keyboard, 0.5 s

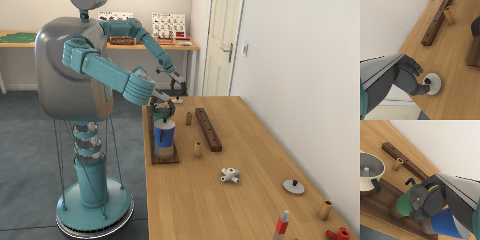R -58 599 1162, 0 100 0, 100 0 3, 68, tips 9 5 124, 22 88 125, 4 88 124. L 20 670 1593, 0 100 0, -91 0 41, 40, tips 15 -20 124, 21 -74 125, 4 -74 125. Base. Camera 1532, 2 48 88, 100 -5 0

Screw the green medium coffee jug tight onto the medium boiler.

R> e24 x15 L> x1
